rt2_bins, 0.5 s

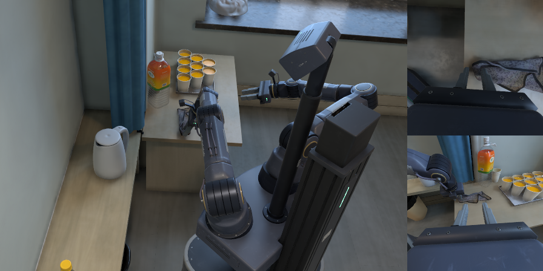R 464 -390 197, 76 53 -38, 57 -82 0, 33. L 585 -161 29, 28 25 -93, 67 -74 0, 29. Camera -473 954 1403, 48 -56 -67, -71 -70 9

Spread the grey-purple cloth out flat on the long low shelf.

0 128 128 128 128 128 128 178 130 129 119 128 128 128 188
